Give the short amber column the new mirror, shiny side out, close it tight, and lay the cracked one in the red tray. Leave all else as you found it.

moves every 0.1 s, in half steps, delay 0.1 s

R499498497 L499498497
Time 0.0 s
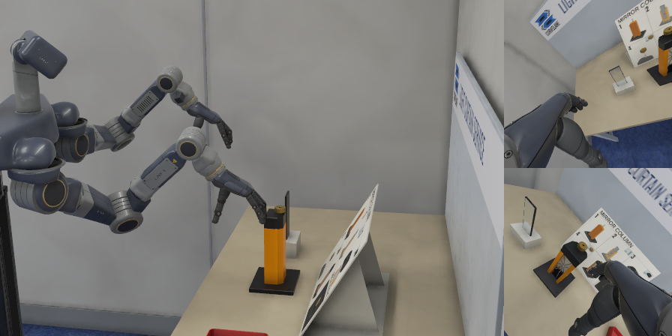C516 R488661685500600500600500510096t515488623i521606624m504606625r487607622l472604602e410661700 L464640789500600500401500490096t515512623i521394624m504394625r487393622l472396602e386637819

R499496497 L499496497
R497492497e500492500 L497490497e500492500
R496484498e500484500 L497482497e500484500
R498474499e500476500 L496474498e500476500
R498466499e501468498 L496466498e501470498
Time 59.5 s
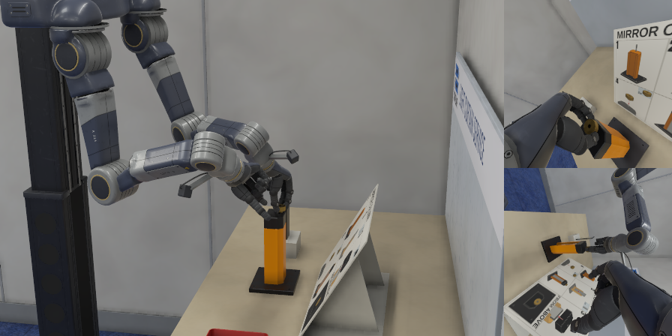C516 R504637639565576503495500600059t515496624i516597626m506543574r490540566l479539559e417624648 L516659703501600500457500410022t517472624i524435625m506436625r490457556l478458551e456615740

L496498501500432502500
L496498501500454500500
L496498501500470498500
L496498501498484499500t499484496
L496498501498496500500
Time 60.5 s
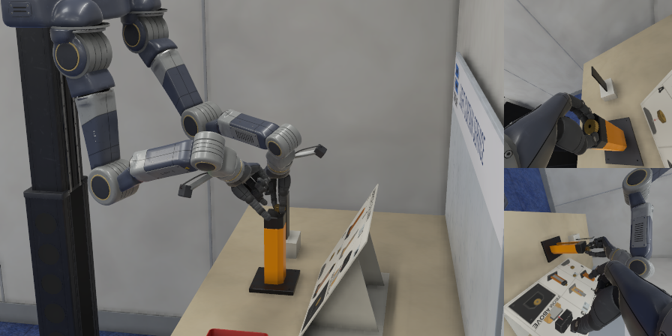C516 R504637639565576503495500600059t515496624i516597626m506543574r490540566l479539559e416624648 L516659703500600500518500402022t516472624i524435625m506436625r490457556l478458551e463606728

L496492501e485500483
L496492501e488500485
L499492502e490500486
L501492504e493498487
L501494504e496496491
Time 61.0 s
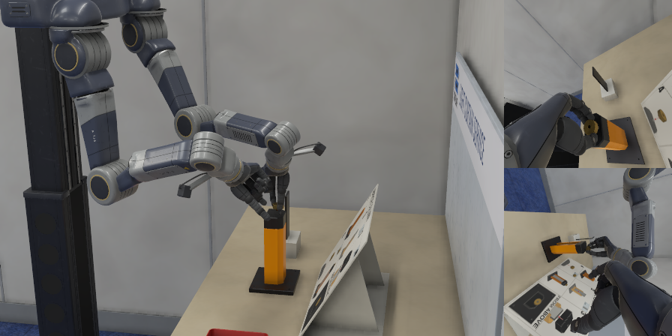C516 R504637639565576504495500600059t515496624i516597626m506543574r490540566l479539559e416624648 L515657703500600500517500401022t514472624i524436625m506436625r490457556l478458551e459607724

Le499498496
hold
hold
L500480508500502498500e480498476
L501464514500504498500e465496461
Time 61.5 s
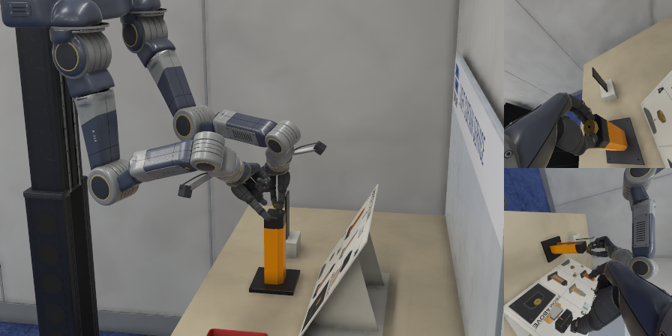C516 R504637639565576503495500600059t515496624i516597626m506543574r490540566l479539559e417624648 L516655703500600500516500401022t513472624i524436625m506435625r490457556l478458551e457607721

R497498503498498500500 L500462523500510500500t502485496i499508498m501508497e463498468
L503472543502532500500e460522504
R498500509500500500500 L505482563502554500500e457546542
R498506533500504500500 L507490577502562500500m500507497
R497512561500506500500 L508494582500564500500t502486496
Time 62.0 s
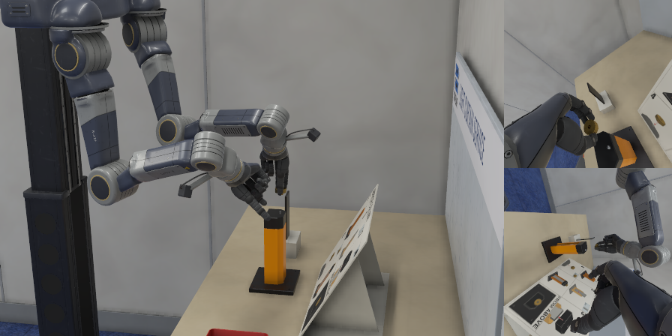C516 R504638640564576503495500600059t515496624i516597626m506543574r490540566l479539559e417624648 L517649713500600500487500401022t514473624i524436625m507435625r490457556l478458551e447612722

R494518584500508500500 L508496582500564500500
R495522596500510500500 L508496581500562500500
R494526600500510500500 L507496579500562500500
R494526598500510498500 L509496578502564500500
R496524598500510498500 L509496578502564500500
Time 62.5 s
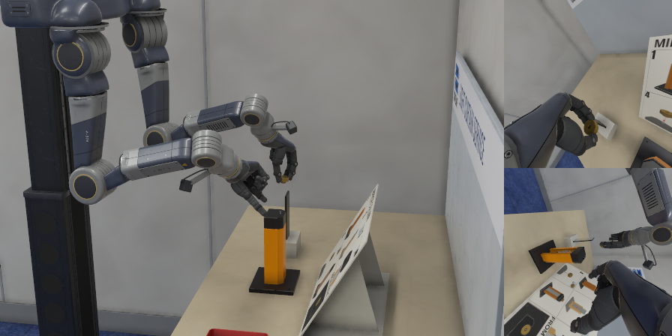C516 R503645666564577497504500600059t515496624i516597626m506543574r490540566l479539559e401625654 L520648738500600500429500430022t514473624i524436625m507435625r490457556l478458551e432624746

R496524600500510500500 L509496578500564500500
R494526600502510500500 L507496579498562500500t503485497
R496526598501510498500 L506496575500558498500
R498528598500510498500 L507496560500548498500
R500530591500510500500 L504496542500534498500
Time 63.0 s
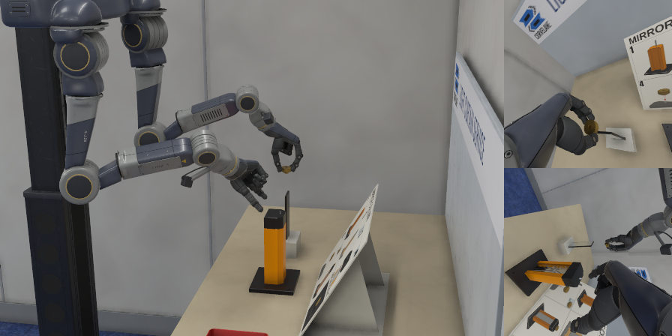C516 R503652693564577491514501599059t515496624i516597626m506543574r490540566l479539559e397625653 L523647758500600500403499477022t515473625i524436625m507436625r490457556l478458551e425625753

R509534570502508500500 L501498520501518498500
R518538545502506500500 L499500504502506500500
R524540523 L498498499
R527538510
R527536501500500498500
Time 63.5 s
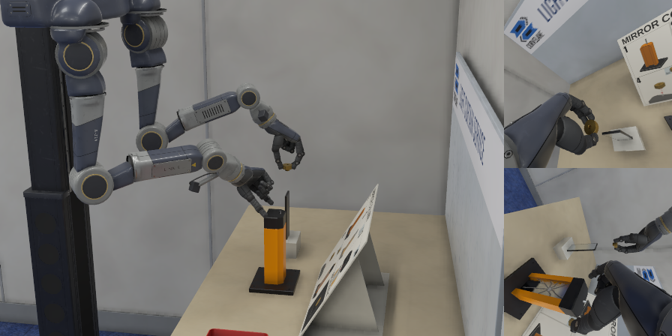C516 R508661705563577488519500598059t515496624i516597626m506543574r490540566l479539559e403625653 L523647760500600500401500485022t515473625i524436625m507436625r490457556l478458551e425625753

R522530497
R511516495
hold
R498500499
hold
hold
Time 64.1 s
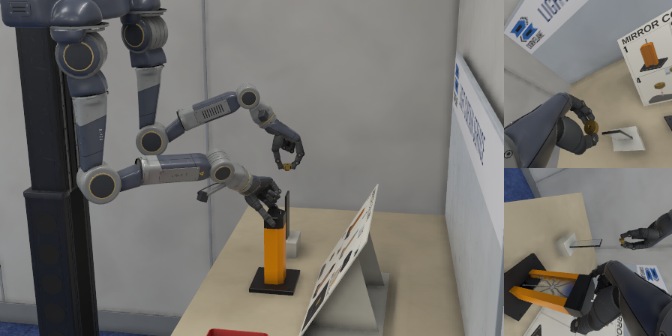C516 R512667704563576488519500598059t515496624i516597626m506543574r490540566l479539559e407625653 L523647760500600500401500485022t515473625i524436625m507436625r490457556l478458551e425625753

hold
hold
L498498499
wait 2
Rt500501500 L498498500500502500500
Rt500506500i499497499 L496500509500516500500t503480494i498510497m499509497
L495502522500532500500t503478493i498511496
Rt500505500i500496500 L494504533500544500500m499510496
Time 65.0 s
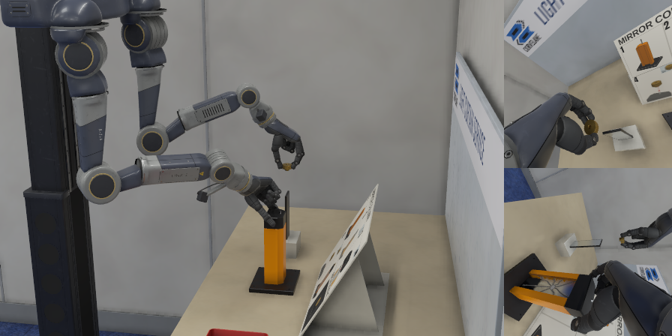C516 R512667704563576488519500598054t515500624i515595626m506543574r490540566l479539559e407625653 L523647762500600500400500493022t515473625i524436625m506436625r490457556l478458551e425625753

Rt500505500i500494500 L491504537498554500500
Rt500505500i500494500 L492502541500558498500
Rt500505500 L492502541500558498500
Rt499500500i500495500 L492504541500558500500
Rt500499500i500494500 L492504541500558500500
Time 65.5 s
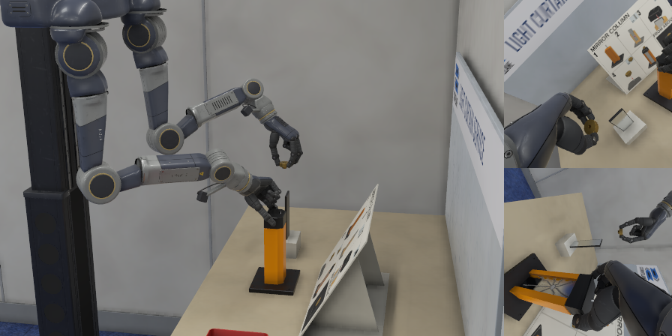C516 R512667704563576488519500598046t515504624i515588625m506543574r490540566l479539559e407625653 L521649772500600500409500542021t516472625i524436625m506436625r490457556l478458551e434624752

R498498500t500501500i500499500 L492504541500558500500
Rt501511500i501493500m500500499r500500499 L492504541500558500500
Rt501521499i501486499m500500497r500500497l501500497 L491502539502558500500
Rt501526498i502478498 L491502539502558500500
Rm500500497r500500497 L491504539500558500500
